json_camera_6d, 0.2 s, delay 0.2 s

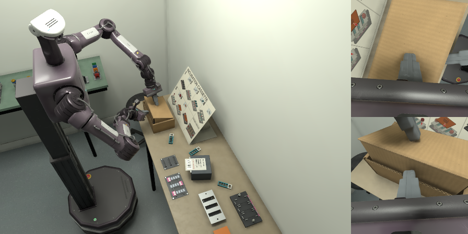R -184 -30 1731, 52 -9 85, 77 48 -43, 0. L -122 -88 1749, 23 85 47, -82 43 -38, 0. Base. Camera 2236, 0 -67 -75
{"right": {"position": [-0.184, -0.030, 1.731], "rotation": [0.366, -0.875, -0.317, 0.770, 0.476, -0.425], "gripper": 0.000}, "left": {"position": [-0.122, -0.088, 1.749], "rotation": [0.527, 0.302, -0.795, -0.818, 0.433, -0.378], "gripper": 0.000}, "base": [0.000, 0.000, 0.000]}

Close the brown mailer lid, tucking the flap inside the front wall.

{"right": {"position": [-0.203, -0.026, 1.706], "rotation": [0.390, -0.844, -0.368, 0.739, 0.525, -0.421], "gripper": 0.015}, "left": {"position": [-0.129, -0.068, 1.768], "rotation": [0.531, 0.304, -0.791, -0.818, 0.428, -0.385], "gripper": 0.000}, "base": [0.000, 0.000, 0.000]}
